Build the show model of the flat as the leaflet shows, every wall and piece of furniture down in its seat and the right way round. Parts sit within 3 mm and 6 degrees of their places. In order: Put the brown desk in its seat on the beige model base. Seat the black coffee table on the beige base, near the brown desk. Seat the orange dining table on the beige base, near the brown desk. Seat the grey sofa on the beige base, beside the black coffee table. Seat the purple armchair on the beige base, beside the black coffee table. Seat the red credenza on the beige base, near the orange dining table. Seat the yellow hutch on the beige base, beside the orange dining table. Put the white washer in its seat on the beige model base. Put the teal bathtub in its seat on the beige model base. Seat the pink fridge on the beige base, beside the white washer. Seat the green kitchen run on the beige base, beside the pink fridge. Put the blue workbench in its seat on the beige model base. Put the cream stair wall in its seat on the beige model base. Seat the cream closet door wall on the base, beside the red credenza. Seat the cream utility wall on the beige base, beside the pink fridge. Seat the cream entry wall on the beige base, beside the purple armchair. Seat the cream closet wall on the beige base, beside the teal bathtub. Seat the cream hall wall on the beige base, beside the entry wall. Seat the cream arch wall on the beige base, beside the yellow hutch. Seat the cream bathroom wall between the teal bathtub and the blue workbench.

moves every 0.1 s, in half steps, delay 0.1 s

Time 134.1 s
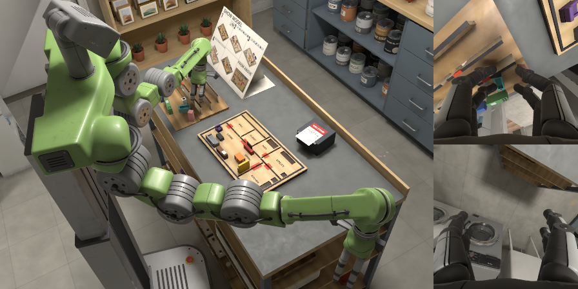C547 R572765381500600500560500580126t518426647i518574647m482574647r482426647e498719399 L448814619482598490497489401031t518523647i518476647m482476646r482523647e425742556

L420504560512440511500
L434508548511450509500
L451512534509464508500
L469512523506476505500
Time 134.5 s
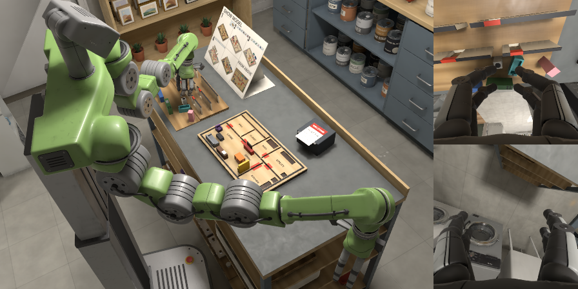C547 R571765381500600500560500580126t518426647i518574647m482574647r482426647e498719399 L432815631480597488538497408031t518523647i518476647m482476646r482523647e421739566

L482510511505488504500
L493506505
hold
L498498499
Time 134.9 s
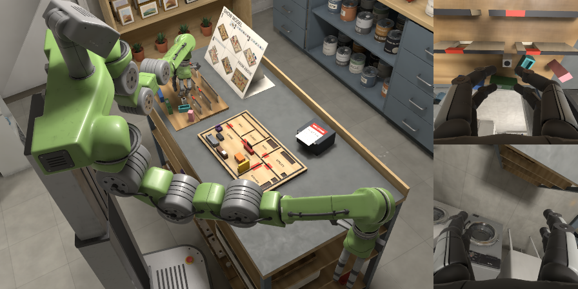C547 R572765381500600500560500580126t518426647i518574647m482574647r482426647e498719399 L429818634478597489546500411031t518523647i518476647m482476646r482523647e420739569

L497498497500500500500
hold
L498500499
hold
hold
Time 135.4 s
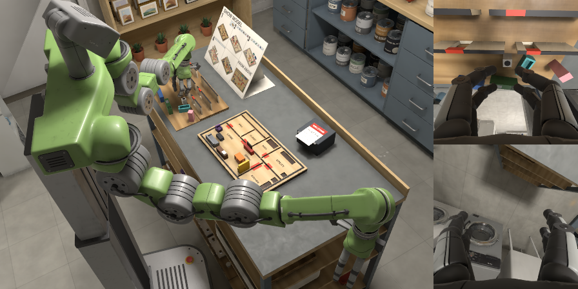C547 R572765381500600500560500580126t518426647i518574647m482574647r482426647e498719399 L429818634478597489546500411031t518523647i518476647m482476646r482523647e420739569

Le499530492
Le499530492
hold
hold
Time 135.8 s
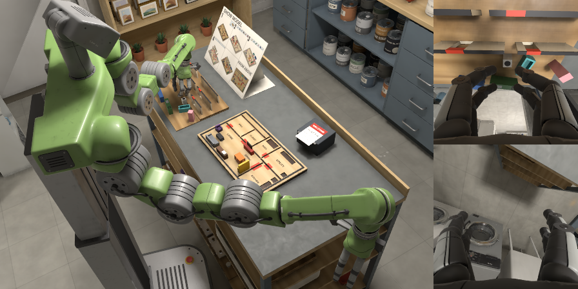C547 R572765381500600500560500580126t518426647i518574647m482574647r482426647e498719399 L429818634478597489546500411031t518523647i518476647m482476646r482523647e420741569

L497506497
L495516496
L492530493
L490540494
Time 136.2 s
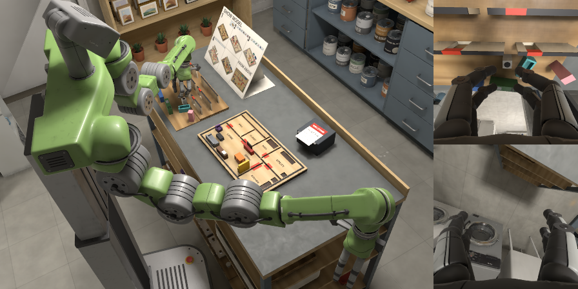C547 R572765381500600500560500580126t518426647i518574647m482574647r482426647e498719399 L429820634478597489546500411031t518523647i518476647m482476646r482523647e420743569

L490538494
L491526495
L494516495
L497508497
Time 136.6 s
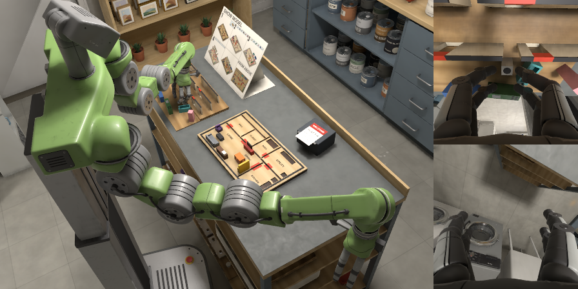C547 R572765381500600500560500580126t518426647i518574647m482574647r482426647e498719399 L427827633478597488546500411031t518523647i518476647m482476646r482523647e419746568

hold
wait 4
L498498496
hold
Le500508494
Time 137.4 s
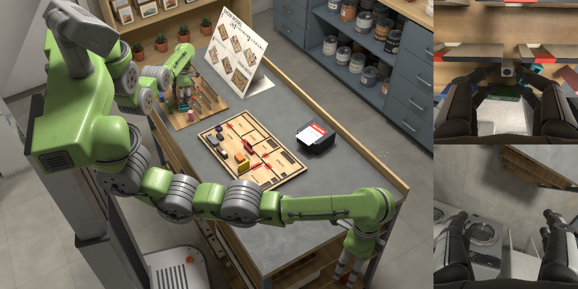C547 R572765381500600500560500580126t518426647i518574647m482574647r482426647e498719399 L427828632478597489546500411031t518523647i518476647m482476646r482523647e419746568

hold
hold
Lt500491500i500509500m500502500r500498500
hold
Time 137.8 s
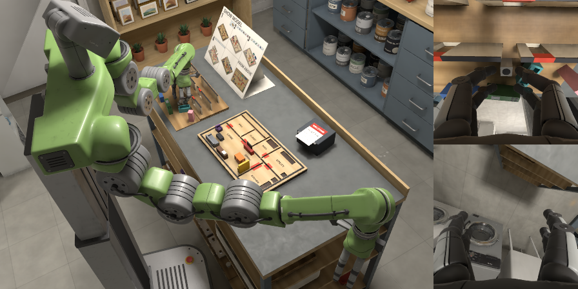C547 R572765381500600500560500580126t518426647i518574647m482574647r482426647e498719399 L427828632478597489546500411031t518523647i518476647m482476646r482523647e419747568

Lt500494500m500502500
Lt500498500i500504499
Lt501497499i500506498
Lt501495498i500508497
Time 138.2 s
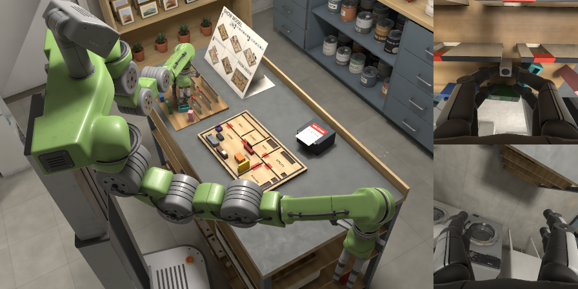C547 R572765381500600500560500580126t518426647i518574647m482574647r482426647e498719399 L427828632478597489546500411018t518516647i518483647m482478646r482521647e419747568

Lt501493498i500510497
Lt500492497i500511496
Lt499492497i500512496
Lt499491496
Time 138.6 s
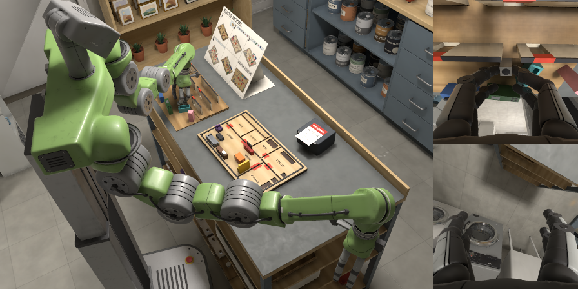C547 R572765381500600500560500580126t518426647i518574647m482574647r482426647e498719399 L427828632478597489546500411016t519516647i518484647m482478646r482521646e419747568

hold
hold
L500486497
L502468494
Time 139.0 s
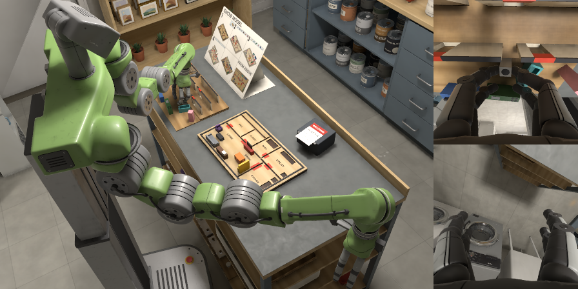C547 R572765381500600500560500580126t518426647i518574647m482574647r482426647e498719399 L427828632478597489546500411015t518515646i518484647m482478646r482521646e419747568

L510444485500504500500e503492479
L524426470500510500500
L548424446500518500500
L567436423500526500500
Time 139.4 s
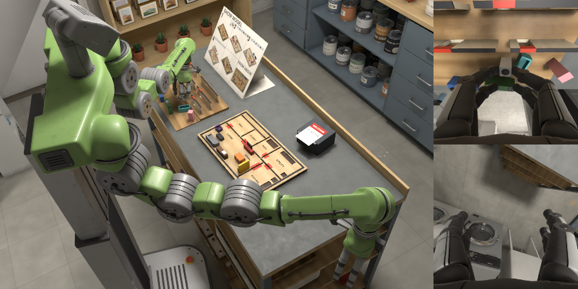C547 R572765381500600500560500580126t518426647i518574647m482574647r482426647e498719399 L430818629478597490543500410015t518515646i518484647m482478646r482521646e419745563

L582458407498534499500
L589476399497536500500
L590490398497536500500
L591496399497536500500
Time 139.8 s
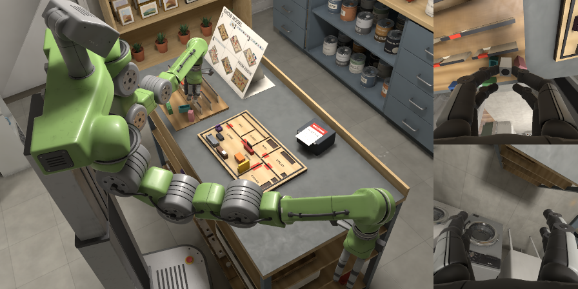C547 R572765381500600500561500580126t518426647i518574647m482574647r482426647e498719399 L446808611476597496521501402015t518515646i518484647m482478646r482521646e422745547

L591498399497538500500e521506449
L593498398497538500500e521506455
L593498398497538500500e524502460
L593498398498536499500e528498466
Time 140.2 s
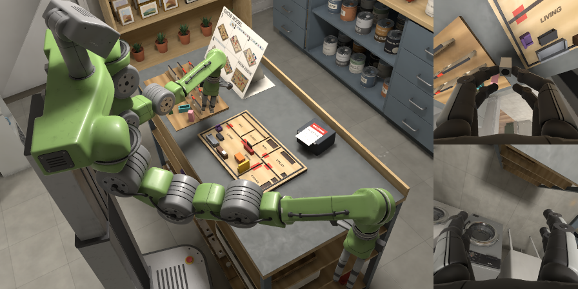C547 R572765381500600500560500580126t518426647i518574647m482574647r482426647e498719399 L466807591475597502494501400015t518515646i518484647m482478646r482521646e425746535

L591498396498536499500e531498468
L591498396498538499500
L591498399498538499500
L591498399497538500500
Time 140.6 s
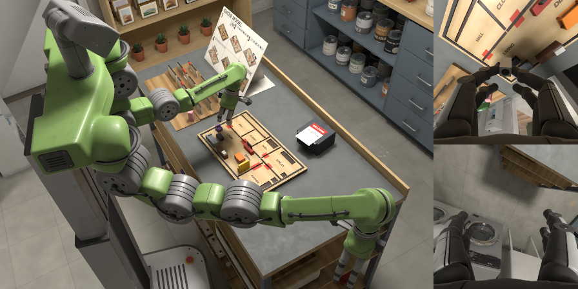C547 R572765381500600500560500580126t518426647i518574647m482574647r482426647e498719399 L485807569477597509467501405015t518515646i518484647m482478646r482521646e431745528

L593498398497538500500
L593498398498536499500
L591496399498536499500
L590496401498536499500
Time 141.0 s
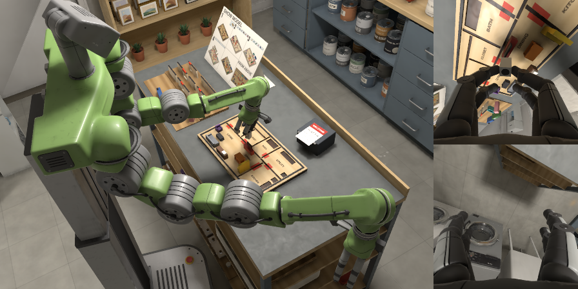C547 R572765381500600500560500580126t518426647i518574647m482574647r482426647e498719399 L505806548479597514443500418015t518515646i518484647m482478646r482521646e443743522

L587502401497536497500
L583510405497536497500
L573524417500532497500
L562536432500526497500
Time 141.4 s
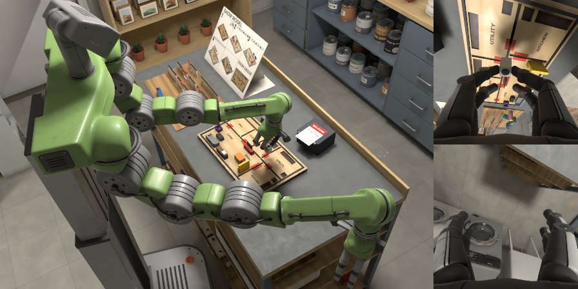C547 R572765381500600500560500580126t518426647i518574647m482574647r482426647e498719399 L524807527483597519424499435015t518515646i518484647m482478646r482521646e457740514

L545548449500520497500
L529554467500514497500
L515550483497508497500
L505538494497504497500
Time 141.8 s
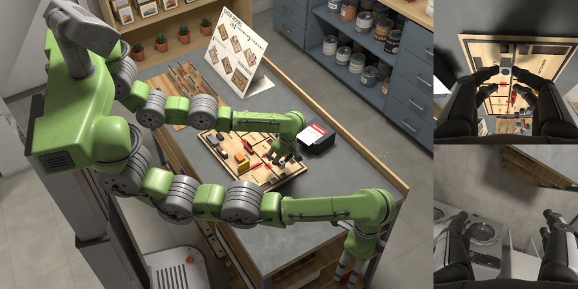C547 R572765381500600500560500580126t518426647i518574647m482574647r482426647e498719399 L535817515486597522415500448015t518515646i518484647m482478646r482521646e468739508

L500524500
L497512500e504510498
hold
L496500502
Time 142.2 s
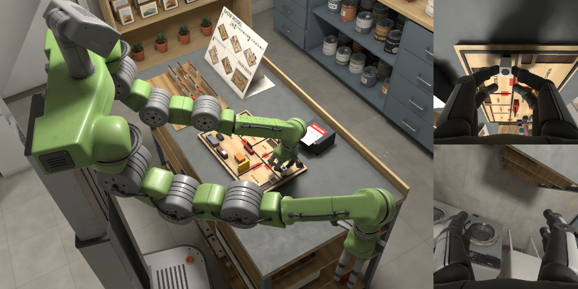C547 R572765381500600500560500580126t518426647i518574647m482574647r482426647e498719399 L537823515487597521414500449015t518515646i518484647m482478646r482521646e470741507

hold
hold
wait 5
L495498503
L493498505
